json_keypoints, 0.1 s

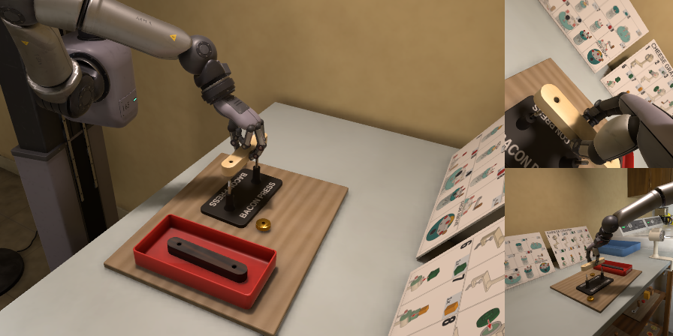R 491 -204 127, 0 0 -100, 97 -25 0, 21, tips 13 22 104, 20 56 106, 6 56 105, -8 36 47. Base. Camera 682 -906 559, -21 81 -54, 97 26 3
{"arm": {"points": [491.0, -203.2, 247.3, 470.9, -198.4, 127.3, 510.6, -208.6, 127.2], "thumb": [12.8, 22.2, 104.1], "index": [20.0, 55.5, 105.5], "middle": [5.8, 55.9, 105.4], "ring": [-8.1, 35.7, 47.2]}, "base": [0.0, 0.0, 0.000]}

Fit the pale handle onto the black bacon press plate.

{"arm": {"points": [488.6, -202.9, 234.6, 475.5, -199.9, 114.7, 501.1, -206.6, 114.6], "thumb": [13.7, 38.0, 99.3], "index": [18.8, 46.7, 103.2], "middle": [5.3, 48.0, 102.7], "ring": [-8.1, 34.9, 47.9]}, "base": [0.0, 0.1, 0.000]}
